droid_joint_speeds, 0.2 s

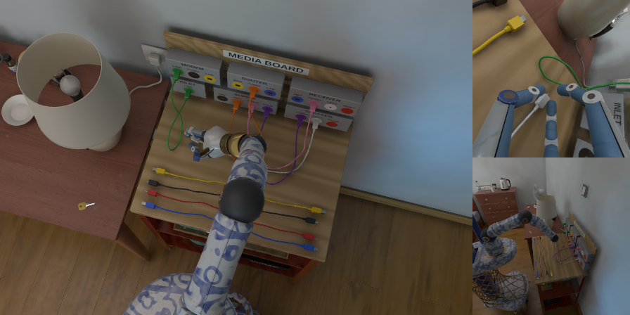R joints 17 59 10 88 -116 -48 106, 633 96 826, 26 74 -63, 92 1 39, 23, tips 0 -20 147, 17 10 147, -17 10 147. Torso joints 523. Base. Camera 92 -105 2248, 33 4 -94, 12 -99 0

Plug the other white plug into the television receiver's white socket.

[-0.02, 0.15, -0.07, -0.21, -0.01, -0.03, 0.11, 0.83, 0.000, 0.000, 0.000, 0.000, 0.000, 0.000, 0.000, 0.000, 0.000, 0.000, 0.000, 0.000, 0.00]
